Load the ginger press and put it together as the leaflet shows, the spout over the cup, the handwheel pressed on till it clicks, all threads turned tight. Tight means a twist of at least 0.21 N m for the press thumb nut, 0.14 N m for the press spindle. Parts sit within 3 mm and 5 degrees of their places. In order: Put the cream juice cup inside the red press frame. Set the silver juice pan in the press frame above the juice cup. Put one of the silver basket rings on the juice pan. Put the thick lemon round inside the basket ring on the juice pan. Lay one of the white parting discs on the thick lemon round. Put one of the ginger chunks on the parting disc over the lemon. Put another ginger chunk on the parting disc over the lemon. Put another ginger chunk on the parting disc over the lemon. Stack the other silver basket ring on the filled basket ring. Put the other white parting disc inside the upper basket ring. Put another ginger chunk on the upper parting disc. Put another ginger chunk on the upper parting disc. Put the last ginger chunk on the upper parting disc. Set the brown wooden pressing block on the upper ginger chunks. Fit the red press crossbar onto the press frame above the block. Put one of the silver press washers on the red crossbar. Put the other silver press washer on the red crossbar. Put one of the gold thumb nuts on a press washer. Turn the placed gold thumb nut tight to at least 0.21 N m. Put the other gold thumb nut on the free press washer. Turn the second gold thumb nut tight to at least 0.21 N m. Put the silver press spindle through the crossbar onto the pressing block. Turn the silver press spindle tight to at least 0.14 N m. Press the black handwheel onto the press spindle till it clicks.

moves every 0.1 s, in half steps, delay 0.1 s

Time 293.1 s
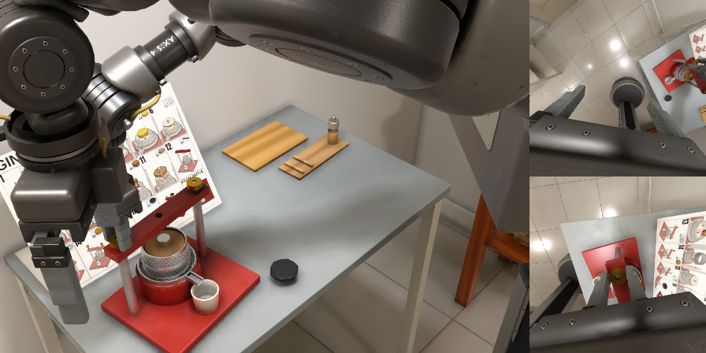C537 R433674437500600500429500570029e487581461 L457598349500600500502500600110e508517314

R500498500500610500500
R500498500500610500500e503508492
R500498500500610500500
R500500500500610500500e499496504
R500500500500612500500
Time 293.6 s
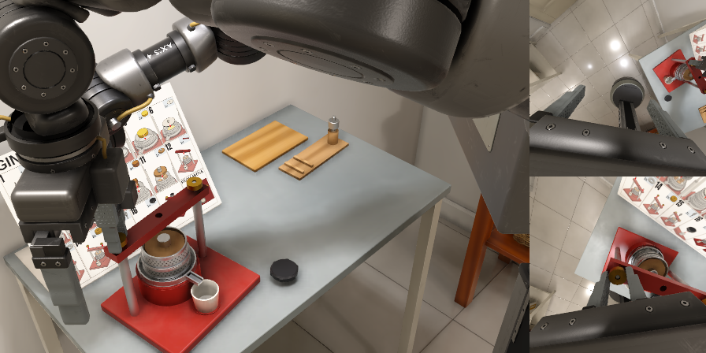C537 R433674437500600500514500599029e489585457 L458598349500600500502500600110e508517314

R500500500500610500500e499494506
R500498500500610500500
R500498500500608500500e497494508
R500498500500610500500e499496506
R502498500500610500500e497496508
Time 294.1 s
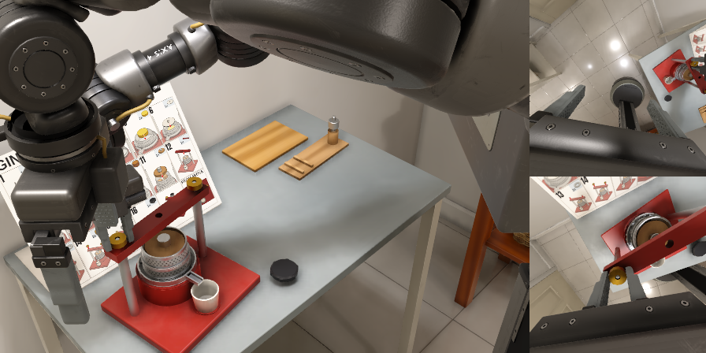C537 R433674437500600500588500547029e489585457 L458598349500600500502500600110e508517314

R502498500500610500500e500500502
R502500500500608500500e498500502
R502498500500592500500e498500500
R502498500500484500500e500500500
hold
